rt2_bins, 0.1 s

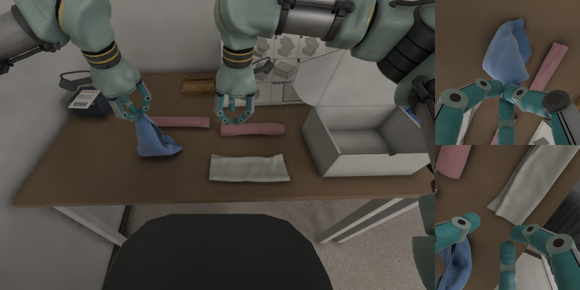R 476 -38 198, 0 0 -100, -100 0 0, 28, tips 0 -41 147, 10 6 147, -11 6 147. L 484 214 212, 17 1 -99, 63 77 11, 5, tips 0 4 144, 11 -7 147, -11 -8 148. Base. Head 0 50. Camera 103 1 534, 64 0 -77, 0 -100 0

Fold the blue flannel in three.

0 128 128 128 128 128 128 207 128 128 128 128 128 128 128 128 128 124 129 124 128 132 128 255 128 128 128 128 128 128 128 128 128 128 128 128 128 128
